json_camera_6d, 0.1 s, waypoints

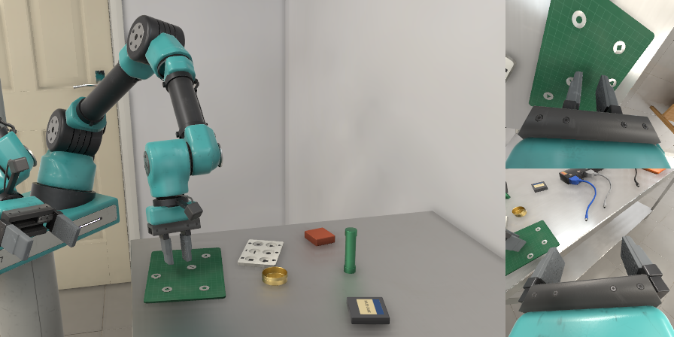R -346 122 966, 81 46 -37, -46 8 -89, 94. L -149 173 1131, 12 99 5, -93 13 -35, 25. Camera 1375, -2 -96 -28
{"right": {"position": [-0.346, 0.122, 0.966], "rotation": [0.375, -0.885, -0.276, -0.456, 0.084, -0.886], "gripper": 0.094}, "left": {"position": [-0.149, 0.173, 1.131], "rotation": [0.358, 0.004, -0.934, -0.927, 0.126, -0.355], "gripper": 0.025}}

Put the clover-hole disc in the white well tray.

{"right": {"position": [-0.345, 0.122, 0.966], "rotation": [0.374, -0.885, -0.276, -0.455, 0.084, -0.887], "gripper": 0.094}, "left": {"position": [-0.186, 0.195, 1.109], "rotation": [0.306, 0.011, -0.952, -0.947, 0.111, -0.303], "gripper": 0.025}}
